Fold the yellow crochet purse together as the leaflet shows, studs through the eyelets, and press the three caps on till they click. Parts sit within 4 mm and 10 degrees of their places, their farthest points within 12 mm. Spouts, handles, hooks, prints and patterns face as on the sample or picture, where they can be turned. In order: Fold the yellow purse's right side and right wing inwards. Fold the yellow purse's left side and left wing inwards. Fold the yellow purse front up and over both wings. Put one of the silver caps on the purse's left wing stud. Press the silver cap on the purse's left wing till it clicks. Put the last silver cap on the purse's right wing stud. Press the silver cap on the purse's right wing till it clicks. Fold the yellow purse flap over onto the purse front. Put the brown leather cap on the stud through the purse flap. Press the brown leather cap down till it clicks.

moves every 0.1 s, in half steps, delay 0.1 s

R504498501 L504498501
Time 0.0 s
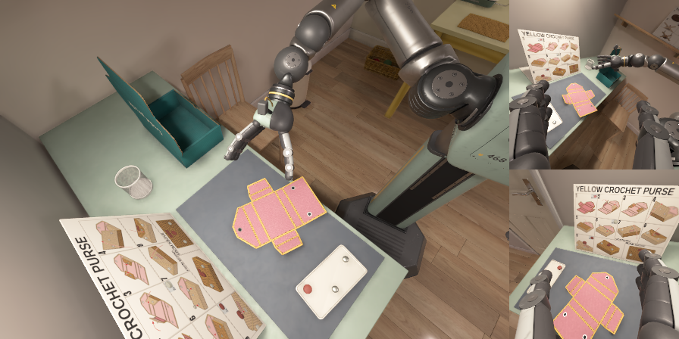C559 R499614321466557425410502543126t500425645i523574647m500574647r477574647e576568432 L599582285410532529517465592126t500576645i523426647m500426647r477426647e701592210

B500497496
B500489485
R500498503 B499478471
L494500508 B499467457
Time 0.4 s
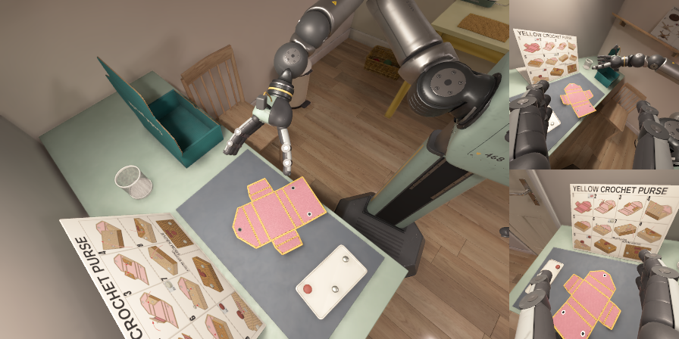C559 R497614327464557427411502545126t500425645i523574647m500574647r477574647e576568435 L596582288410531531520465591126t500576645i523426647m500426647r477426647e697592211

B498459445
B497452435
B497448430
B497446428
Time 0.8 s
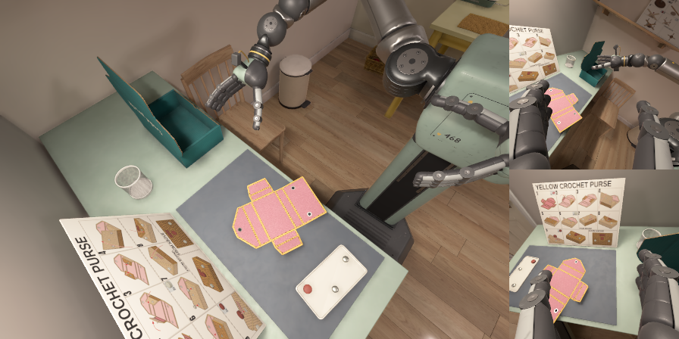C559 R481615370452558434420502560126t500425645i523574647m500574647r477574647e578568459 L571583314417532547535465587126t500576645i523426647m500426647r477426647e662592218

B496447429
B496449431
B497454438
B498462448
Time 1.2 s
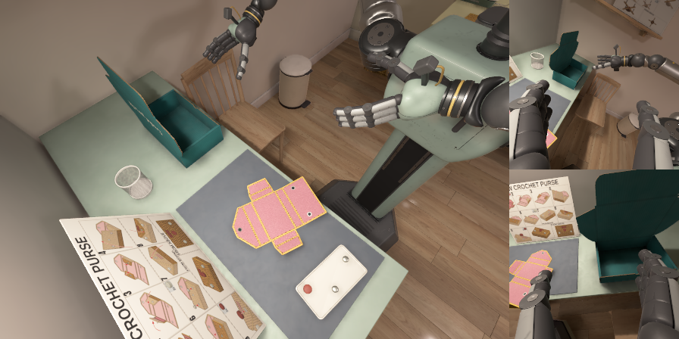C559 R473615424439557445435503576126t500425645i523574647m500574647r477574647e587568490 L550583350429532563553465577126t500576645i523426647m500426647r477426647e618592237

B499471460
B499481474
B500492489
hold
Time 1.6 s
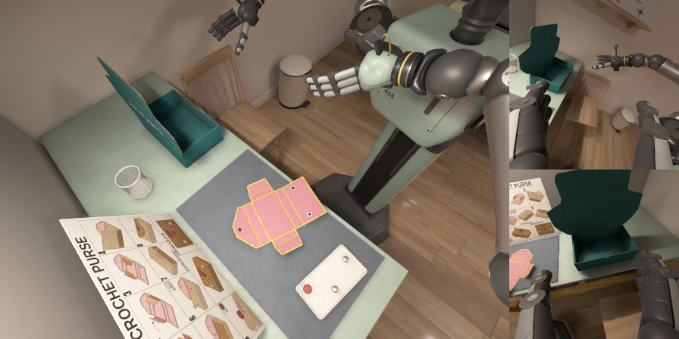C559 R473615451434557452443503582126t500425645i523574647m500574647r477574647e596568507 L542583369436532570560465571126t500576645i523426647m500426647r477426647e595592252

hold
hold
hold
hold
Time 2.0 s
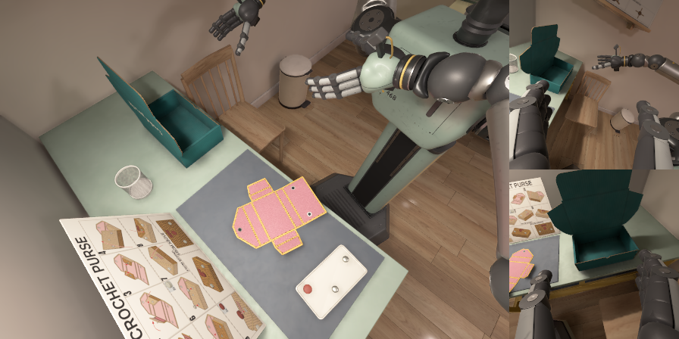C559 R474614449433557452443502582126t500425645i523574647m500574647r477574647e596568507 L542582367436531570561465571126t500576645i523426647m500426647r477426647e594592252

hold
hold
hold
hold
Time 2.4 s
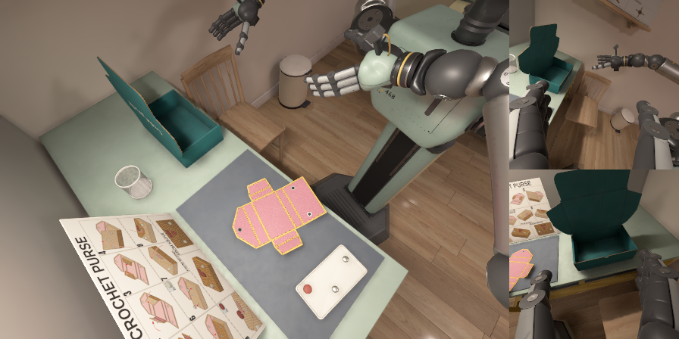C559 R473614450433557452443503582126t500425645i523574647m500574647r477574647e596568507 L542582369436532570561465571126t500576645i523426647m500426647r477426647e593592253

hold
Li500496498r500496498
Li500487494r500487494
Li500480490r500480490
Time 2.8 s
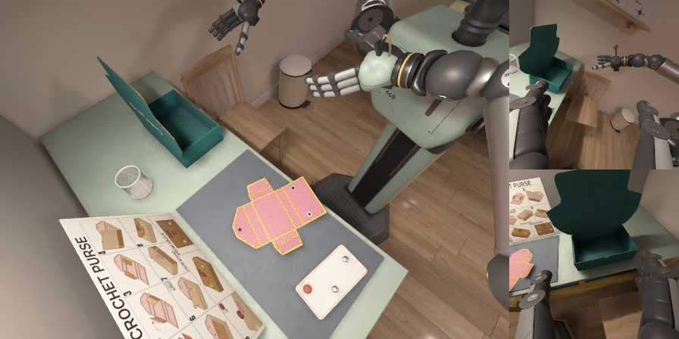C559 R473614450433557452443503582126t500425645i523574647m500574647r477574647e596568507 L542582369436532570561465571126t500576645i523424646m500426647r477424646e593592253

Li500477485r500477485
Li500483487r500483487
hold
Li500492493r500492493
hold
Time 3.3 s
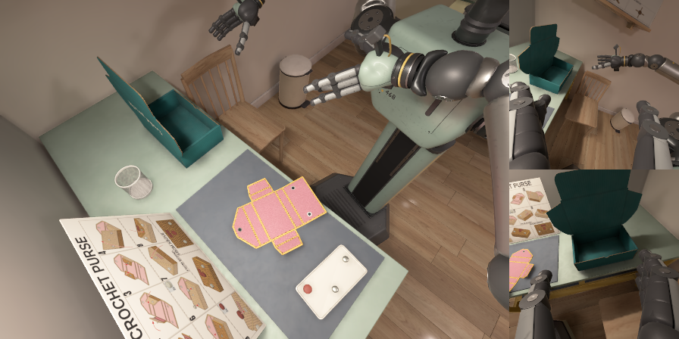C559 R473614450433557452443502582126t500425645i523574647m500574647r477574647e596568507 L542582368436532570561465571126t500576645i523403634m500426647r477403634e593592252

Li500496496r500496496
Ri500504498r500504498
Ri500513494r500513494
Ri500518490r500518490
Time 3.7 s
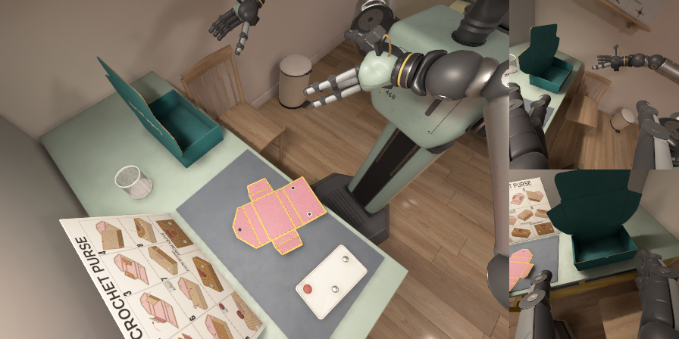C559 R473614450433557452443502582126t500425645i523574646m500574647r477574646e596568507 L542582368436532570561465571126t500576645i523398630m500426647r477398630e593592252

Ri500524485r500524485
Ri500516489r500516489
Ri500512491r500512491
hold
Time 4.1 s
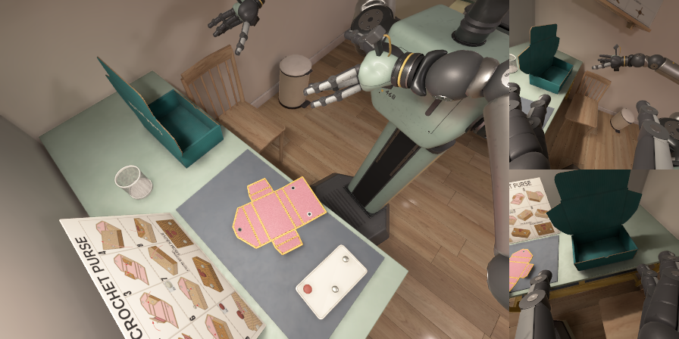C559 R473614450433557452443502582126t500424645i523597634m500574647r477597634e596568507 L542582368436532570561465571126t500576645i523398629m500426647r477398629e593592252

hold
R508510479501496498500t500502500m500499500 L500516480495496496500
R514522458504494495500t500505500m500495500 L493536460490490493500
R518532436506492495500t500508500m500492500 L487554440489488492500
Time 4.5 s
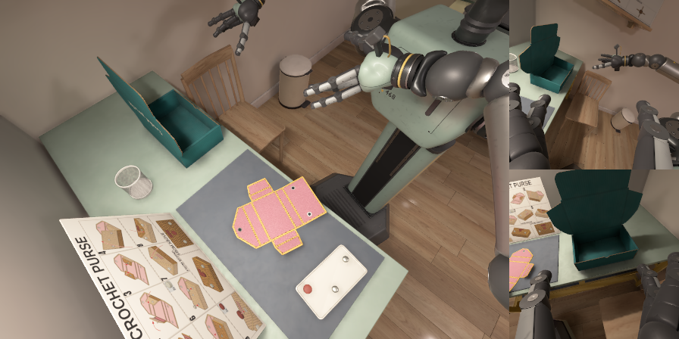C559 R474615449434558452442503582126t500425645i523602629m500574647r477602630e595568507 L542584367436533569559465573126t500576645i523398629m500426647r477398629e594592252

R520538423506492495500t500510500m500490500 L483566430488488489500
R522540417505492494500t500511500m500490500 L481570426487486488500
R523538420506492492500t500505501m500497501 L482566427486486489500
R523540420508490493500t500508502i500497503m500484502r500497503 L481566428486486489500
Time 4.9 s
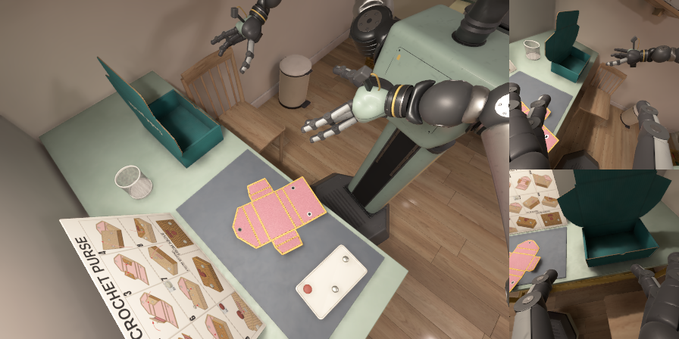C559 R478624433440563450438502578110t500435645i523602629m500563647r477602629e587567508 L538598353433544559549468581126t500576645i523398629m500426647r477398629e602597246

R524540418506490495500t500496499i500501500m500499499r500501500 L479566427486486489500
R522540417505490494500t500500499m500499499 L479566427486486489500
R522538417506490492500t500501498m500504498 L481564428486486489500
R522540417506492492500t500502500m500497500e397556491 L481566428487486488500
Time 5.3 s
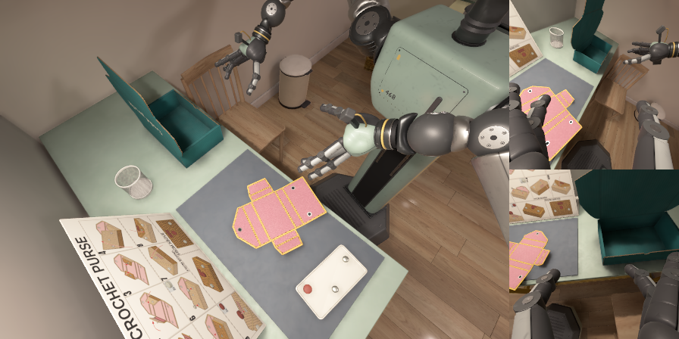C559 R482633415447568449432502573102t500437646i523602630m500556647r477602630e571570507 L533613337431555547539473588126t500576645i523398629m500426647r477398629e610603243

R521538421505492494500t500512501i500499501m500480500r500499501e394580485 L481562431488486489500e531498488
R519530437504492495500t500502500i500502498m500501500r500502498 L487550448490488493500e526488492
R515520456504494498500 L490532463491492496500
R512516467504496498500t500497499i500502498r500502498 L494526471494494495500
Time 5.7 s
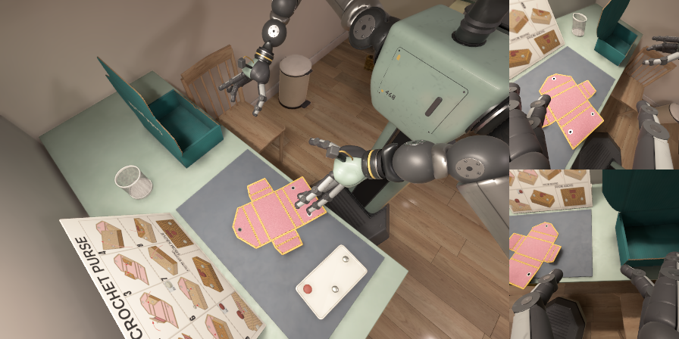C559 R486641399454572449428502569086t500443646i523601631m500547647r477601631e551584504 L528626322432564535528478594126t500576645i523398629m500426647r477398629e616604240

R511516468502498497500i500502498r500502498e426646465 L494526471494494495500
R510522463502498497500e427634443 L489534464494492495500
R516530442504494495500i500503497r500503497e421604421 L485548449490490493500
R522538424508490493500e421568416 L484562438488488489500e505498496
